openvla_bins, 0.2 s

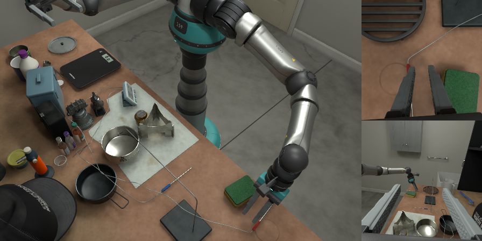R -323 -296 820, 75 57 -34, -66 60 -45, 80. L 205 275 856, -34 78 52, -72 -58 39, 24. Camera 878, 1 -62 -79

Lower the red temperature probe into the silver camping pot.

128 128 128 128 128 128 255 142 139 129 126 130 126 78
